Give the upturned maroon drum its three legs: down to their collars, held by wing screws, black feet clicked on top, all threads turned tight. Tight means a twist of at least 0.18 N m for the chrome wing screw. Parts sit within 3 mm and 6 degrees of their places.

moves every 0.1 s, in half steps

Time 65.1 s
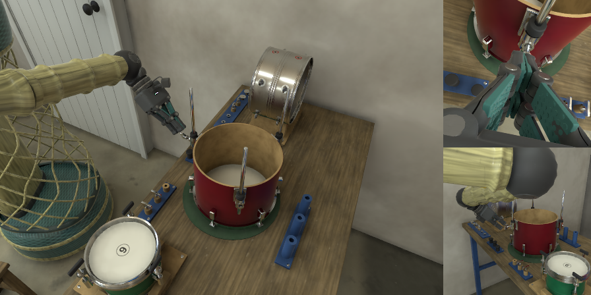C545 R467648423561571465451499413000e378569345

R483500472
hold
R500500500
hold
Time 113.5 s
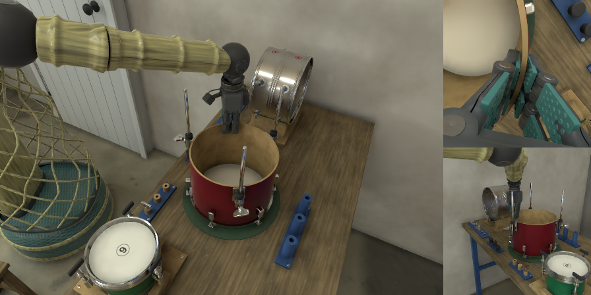C545 R508651427500600499492501600007e405556378

R465498492492460498500
R460496489493454501500
R459494484491450500500e479490463
R459492479489448499500
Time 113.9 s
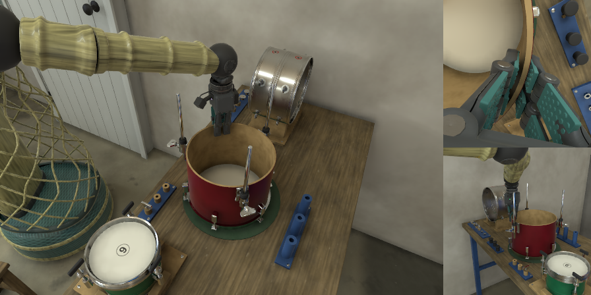C545 R501651426502600497467503594009e401555370

R458492477491446500500
R461490476492444498500
R463490477492444498500
R464490473490446497500
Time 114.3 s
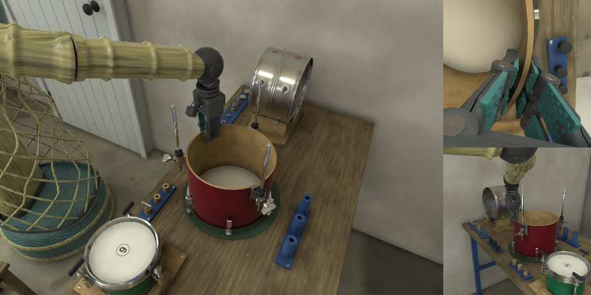C545 R492651420503600498438503579009e395553361

R468490471491446495500
R470490467494446494500
R472492464494448494500
R475492463494448494500
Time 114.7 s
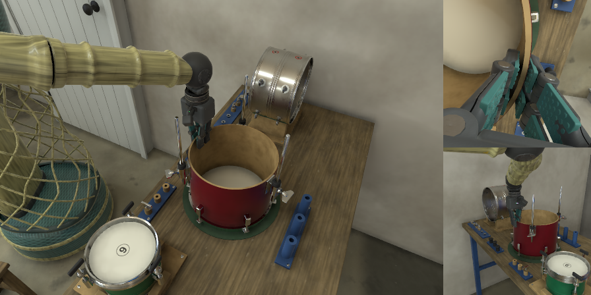C545 R486651412503600499416503554008e389551353

R478490461494448494500
R483490461495444493500e470494467
R486490460495444493500e465500464
R489490457495444493500e467496468
